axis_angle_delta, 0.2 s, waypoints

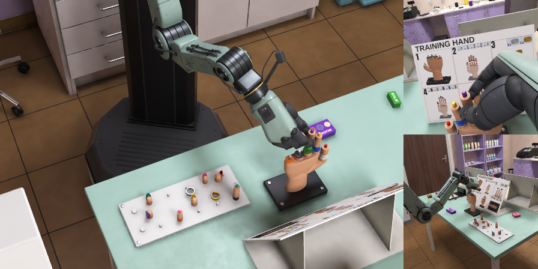R 516 503 232, -18 68 -71, 97 26 0, 3, tips 20 41 148, 22 73 150, 8 54 76, -13 52 68. Base. Camera 1562 367 1562, -60 -8 -79, -14 99 1

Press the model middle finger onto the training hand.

position: 0.0 0.0 -0.3; gripper: 0.0; thumb: 0.1 1.1 -0.4; index: 0.1 -1.0 -0.4; middle: 0.0 -0.1 0.0; ring: 0.0 0.0 0.0
